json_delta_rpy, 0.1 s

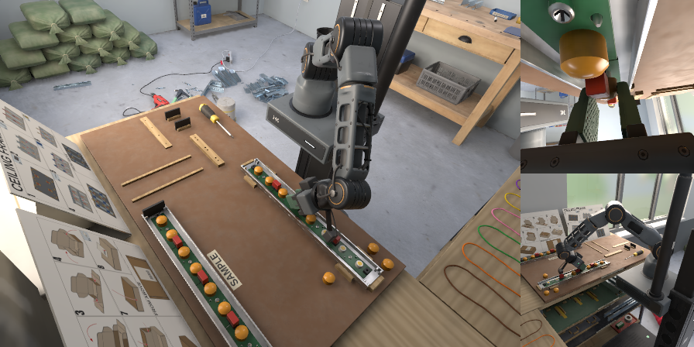R 395 273 63, 0 -67 -74, 100 0 0, 24. Base. Camera 850 581 680, -50 -50 -71, -77 64 9

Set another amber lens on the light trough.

{"arm": {"position": {"x": 0.3, "y": 0.1, "z": -3.7}, "grip": 0.00}}
